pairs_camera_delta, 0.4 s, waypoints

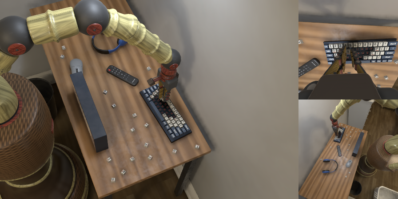R 69 -15 1578, -5 52 85, 49 76 -43, 15. Base. Camera 1401, 5 -52 -85

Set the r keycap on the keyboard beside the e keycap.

position x=+0 y=+3 z=+4 rotation rx=+0.0 ry=+0.1 rz=+0.1 grip=-1 | base forward=+0 left=+0 turn_left=+0.0
